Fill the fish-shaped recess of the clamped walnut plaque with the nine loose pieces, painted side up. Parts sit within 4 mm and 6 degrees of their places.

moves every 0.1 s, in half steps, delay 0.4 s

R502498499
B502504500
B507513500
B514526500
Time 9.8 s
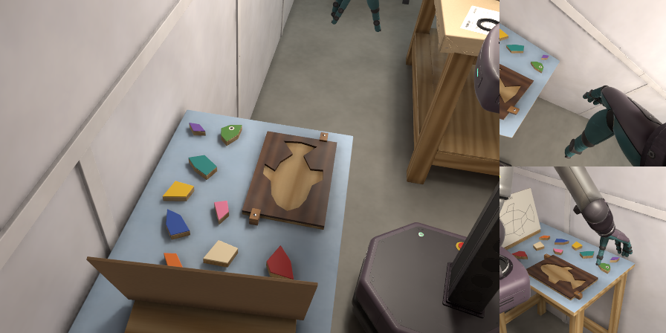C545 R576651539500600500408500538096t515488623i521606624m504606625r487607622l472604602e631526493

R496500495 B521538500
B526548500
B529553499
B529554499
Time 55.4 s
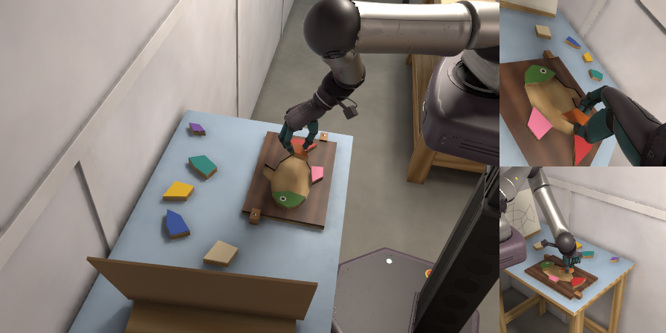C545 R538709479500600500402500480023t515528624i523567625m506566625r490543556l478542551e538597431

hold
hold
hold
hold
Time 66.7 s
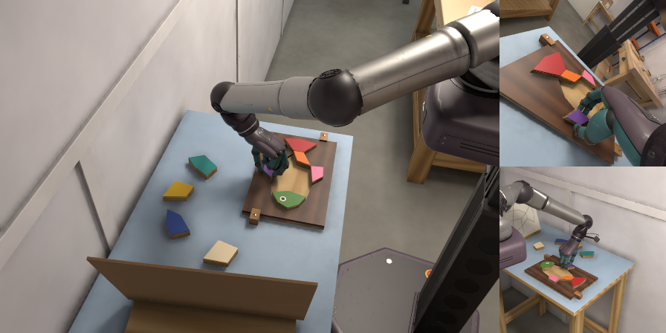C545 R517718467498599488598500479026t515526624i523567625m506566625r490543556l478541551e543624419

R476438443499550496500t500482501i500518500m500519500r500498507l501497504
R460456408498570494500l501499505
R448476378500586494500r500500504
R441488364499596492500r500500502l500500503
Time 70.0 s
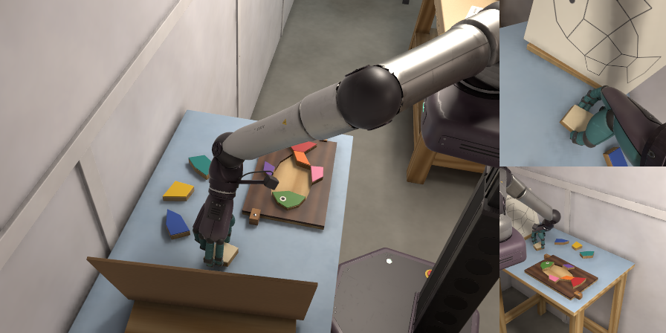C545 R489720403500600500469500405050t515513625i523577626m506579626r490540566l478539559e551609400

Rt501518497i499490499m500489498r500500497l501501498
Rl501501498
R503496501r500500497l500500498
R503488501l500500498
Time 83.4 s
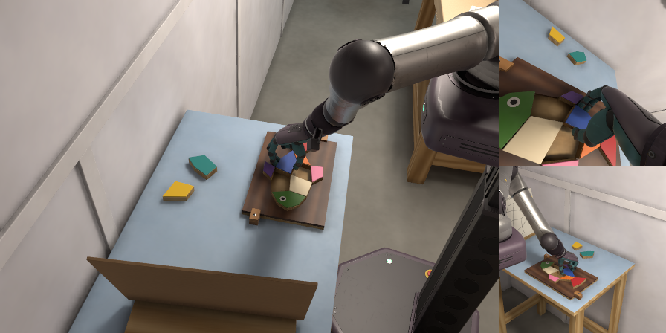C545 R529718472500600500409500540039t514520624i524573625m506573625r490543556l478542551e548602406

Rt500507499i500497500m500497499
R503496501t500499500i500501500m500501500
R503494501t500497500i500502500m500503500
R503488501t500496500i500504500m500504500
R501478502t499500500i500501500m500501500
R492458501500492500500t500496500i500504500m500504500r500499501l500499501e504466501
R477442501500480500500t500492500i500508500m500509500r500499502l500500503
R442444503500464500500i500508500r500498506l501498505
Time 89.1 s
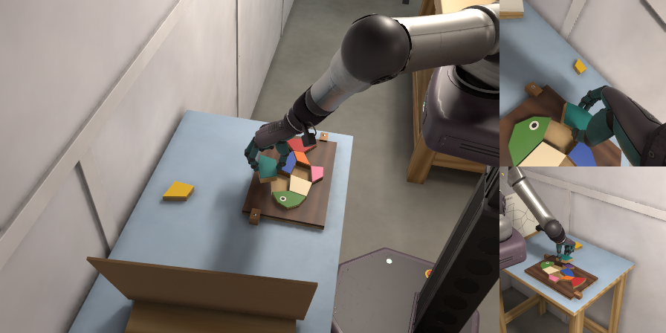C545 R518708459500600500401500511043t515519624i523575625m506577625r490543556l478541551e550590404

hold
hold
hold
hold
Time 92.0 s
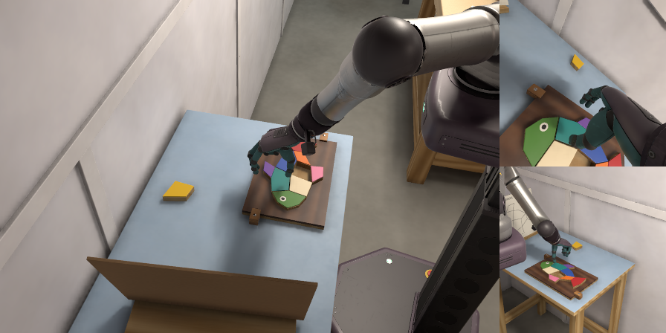C545 R516708456500600500403500523068t515506624i524588626m506589626r490541560l478540555e554589400

R336494484501520502500r499501501
R338496484501520502500r500501501
R358508487501518502500r500501501l501500501
R385518491501514502500
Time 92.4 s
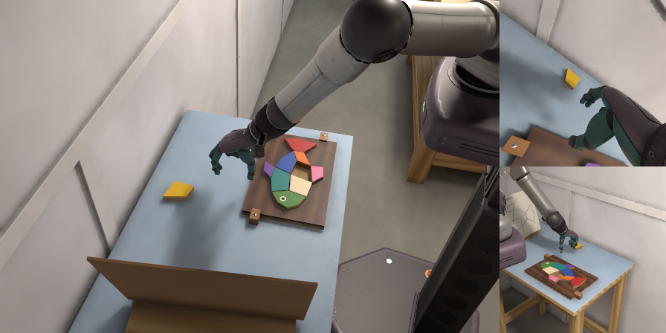C545 R491708453501600499405501532069t515504624i524588626m506589626r491539564l478540557e550583408

R428528493501510502500
R463530496l500499501
R489524498
hold
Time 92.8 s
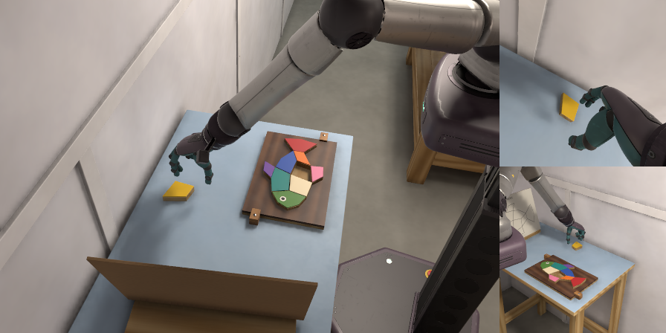C545 R467708451500600500409501542069t515504624i524588626m506589626r490540566l478540559e543585421

hold
hold
hold
R503512501
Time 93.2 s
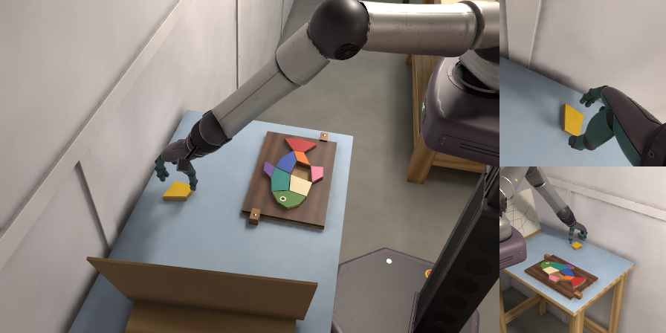C545 R460713450500600500411500545069t515504624i524588626m506589626r490540566l479539560e540593425

R501524502t500501500
R501534502t500506500i500498500m500497499r500500499l500500499
R503534501t500505500i500496500m500495500r500499500l501500500
R503526501t500512500i500489500m500488500r500499500
R502518499t500511500i500488500m500488500r500500501
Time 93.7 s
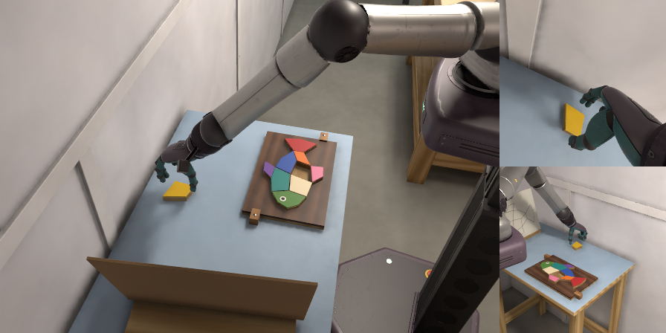C545 R459714450500600500411500545069t515504624i524588626m506589626r490540566l478539560e540594424

Rt500501500i500500499m500499500r500501500
Rt501506499i500500499m500499499r500501499l500500499
Rt501513499i499497500m500496499r500500497l500500498
R503500501t501517498i499492500m500492498r500500497l501500497
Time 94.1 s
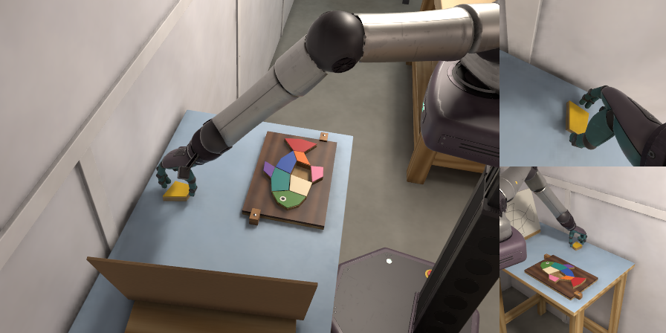C545 R459719450500600500411500545058t515511624i524584626m506583625r490540566l479539559e540599424

Rr500500497
Rt501517497i499490499m500489498r500500497l501501497
Rr500500497
Rr500500497l500500498
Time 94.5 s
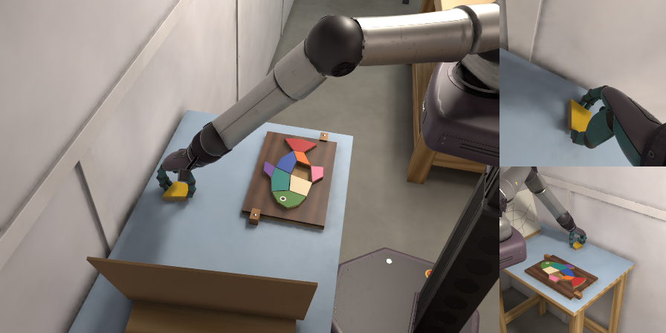C545 R459720450500600500411500545051t515515624i524581625m506580625r490540565l479539559e540601424

R503496501i500491499m500490498r500500497l500500498
R504488501
R504474501500498500500r500501497l500501498
R507448502500488500500
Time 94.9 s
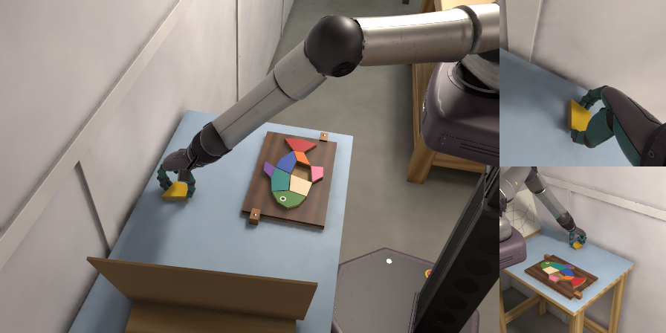C545 R459720450500600500411500545049t515516624i523579625m506579625r490540561l479540555e540601424

R518428504500476500500
R553426513500460500500t500518497m499491498r499501499l500501499
R596440520500444500500e517402524
R630464527500432500500e517422518
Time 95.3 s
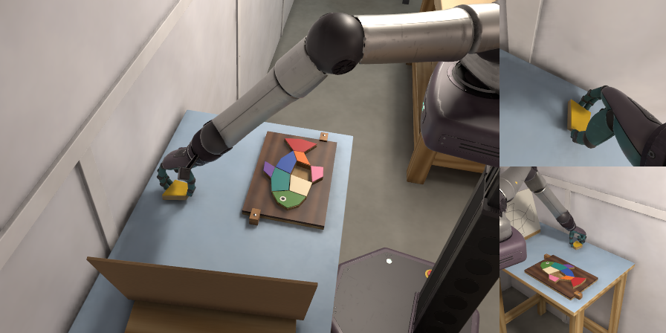C545 R459718450500600500410500544049t515515624i524579625m507579625r490540558l479540552e540599424

R649482527499424498500r500502499l500501499e513444519
R660494528499418498500
R662498529499416498500
R663498531497416499500
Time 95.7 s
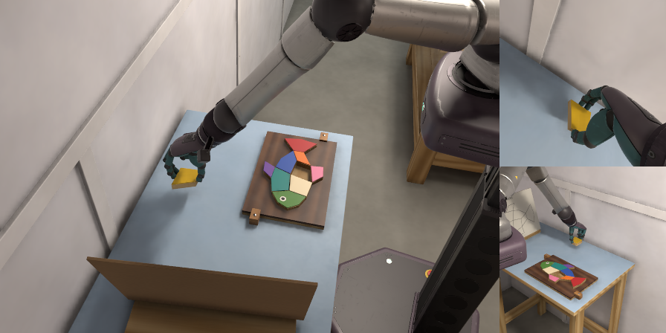C545 R468708452499600501403499524049t515515624i524579625m506579625r490541557l478541551e541586427

R661498532497416499500e489502548
R661498532497416499500e487510549
R661500532497416499500e485520543
R662500533497418499500
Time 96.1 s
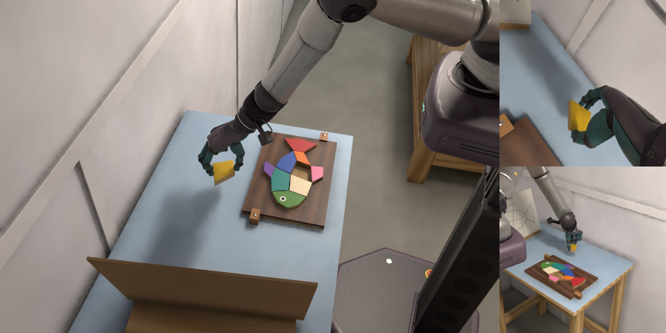C545 R491707457499600501402500480049t514515624i524579625m506579625r490543556l478542551e543579429

R657502533497420499500
R641510530499432498500
R616522524499444498500
R577530516499462498500
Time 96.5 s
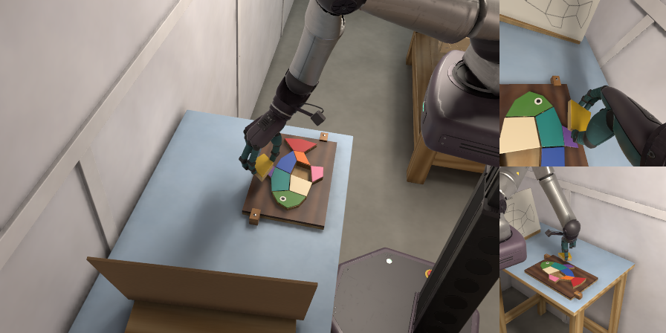C545 R516707461499600501420500440049t514515624i524579625m506579625r490543556l478542551e541579436

R541532509499476498500
R518524504
hold
hold
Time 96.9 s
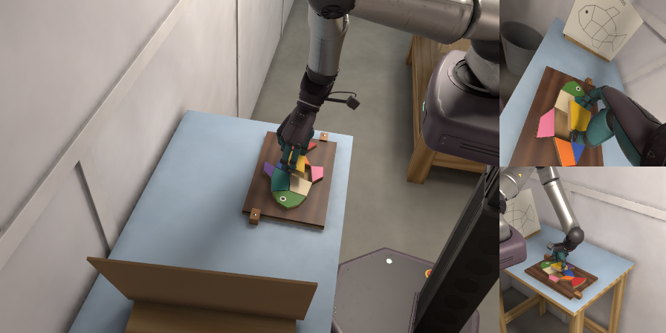C545 R537708465499600501447500415049t514515624i524579625m506579625r490543556l478542551e539583442

hold
Rt502518498i499491499
hold
hold
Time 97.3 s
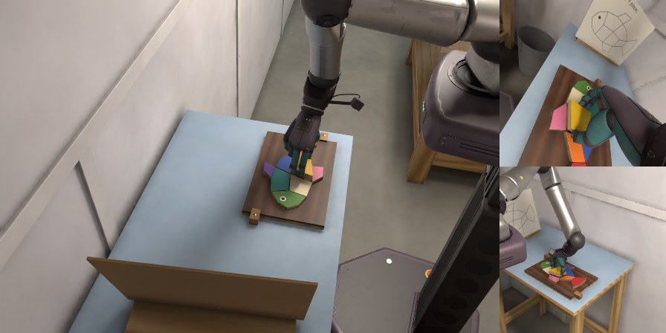C545 R540712466500600500453500412049t514515624i524579625m506579625r490543556l478542551e538588444

R501500504
hold
R501504504500502500500
R503506501
R503510501
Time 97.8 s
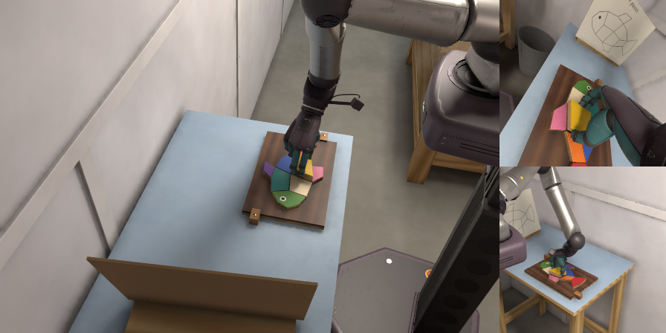C545 R540712466500600500453500412049t515515625i524579625m506579625r490543556l478542551e538589444

R503512501
R503514501
hold
hold
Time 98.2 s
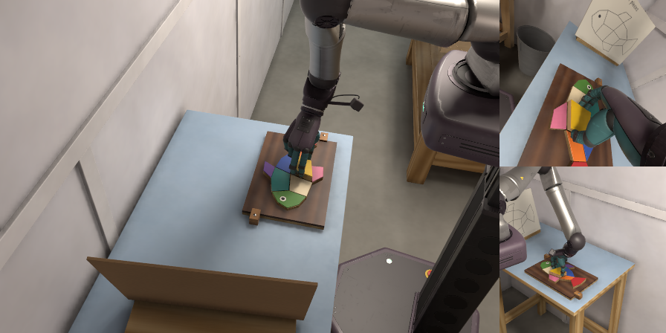C545 R540713466500600500453500412049t515515625i524579625m506579625r490543556l478542551e538589445

hold
hold
hold
Rt501513498i499493499m500493499
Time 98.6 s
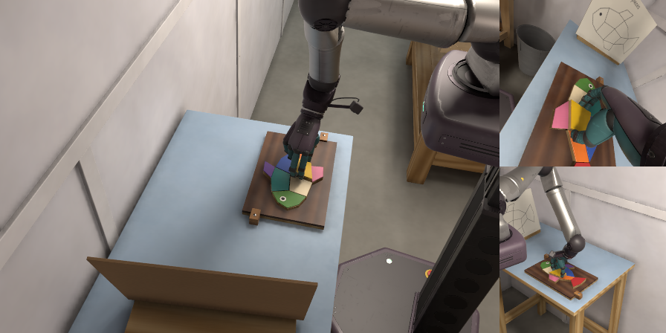C545 R540715466500600500453500412049t515515625i524579625m506579625r490543556l478542551e537591445

R502498499t500505500i500498500m500498500
R502496499t500499500i500501500m500501500
Rt500497500i500503500m500503500
R503494501t500495500i500505500m500505500
R503488501t500494500i500505500m500505500r500498504l500498504e502496493
R501476504t500497500i500502500m500502500r500499503l500499503e504486492
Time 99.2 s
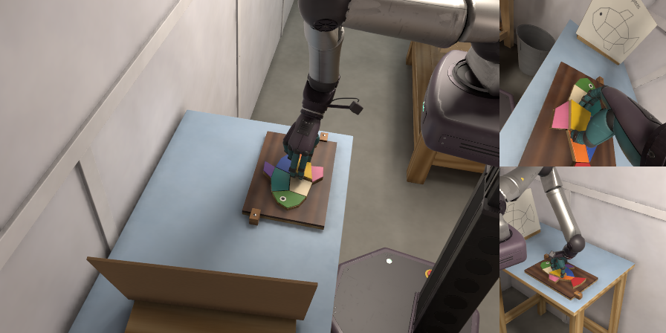C545 R540715466500600500453500412051t515514625i524580625m506580625r490543556l478542551e537591445

R496450506r500498507l501498506e509464490
R482428515t500493500i500506500m500506500r500500504l500500503e514444493
R450424538t500488500i500512500m500512500r500500504l500500503e514450504
R414434563r500500502l500500502e509466514
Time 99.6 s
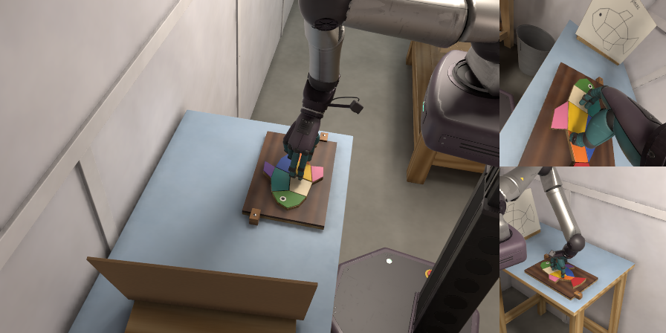C545 R540714466500600500453500412061t515509625i524585625m506585625r490542558l478541552e537590445

R386448586r500500502e502492535
R372458595e496510544
R367464599r500500502l501500501
R369468598r500499501
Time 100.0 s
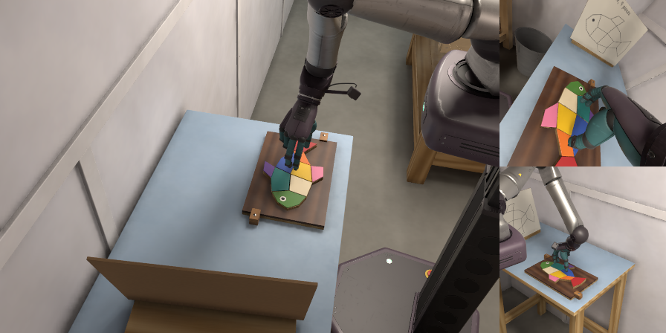C545 R535704469500600500453500412078t515500625i524593626m506593626r490541563l478540557e539583443

R380472588r500499501
R398476577l500499501
R424480556
R448486539
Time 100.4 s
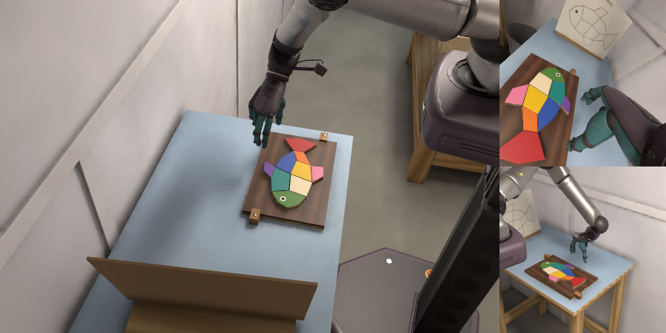C545 R515698484500600500453500412085t515497625i524597625m506597625r490541565l479540558e539583449

R472490522
hold
R498498505
hold
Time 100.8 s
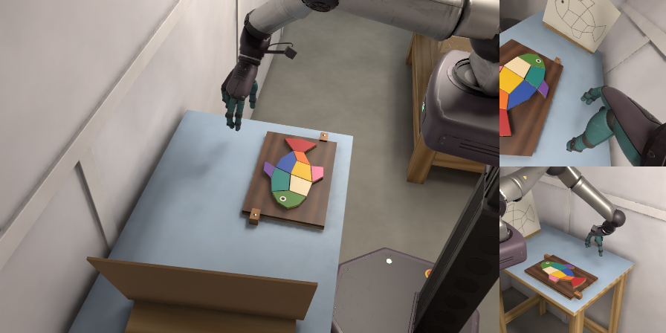C545 R499694495501600500453500412085t515497625i524597625m506597625r490540566l479539559e538588458

hold
hold
hold
hold
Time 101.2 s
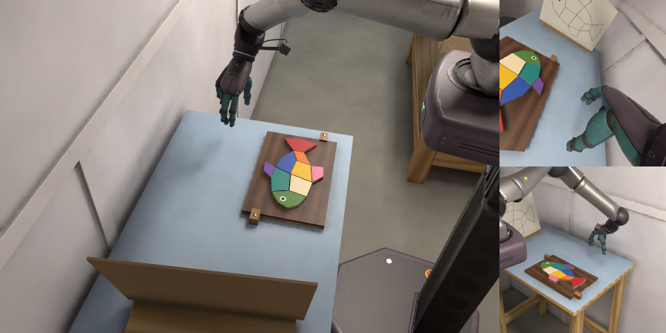C545 R497694497500600500453500412085t515497625i524597625m506597625r490540566l479539560e538590460

hold
hold
hold
hold
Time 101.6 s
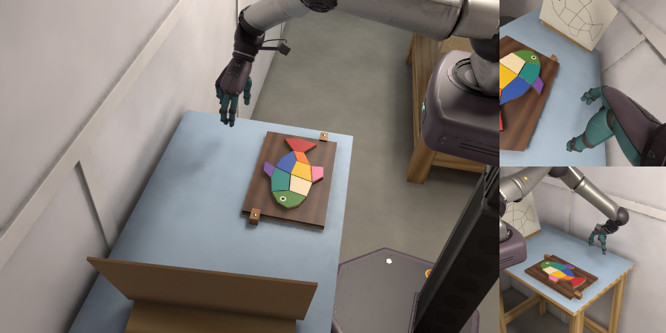C545 R497694497500600500453500412085t515497625i524597625m506597625r490540566l479539560e538590461

hold
hold
hold
hold
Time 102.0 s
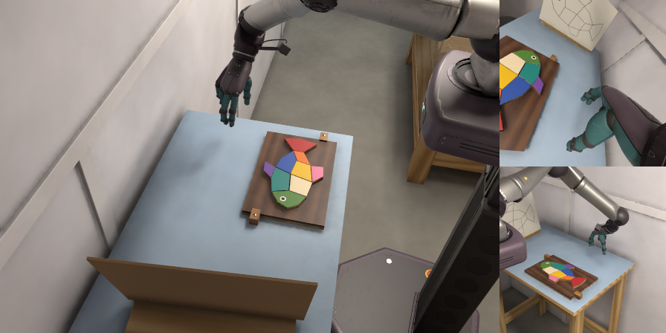C545 R497694497500600500453500412085t515497625i524597625m506597625r490540566l479539560e538590461

done
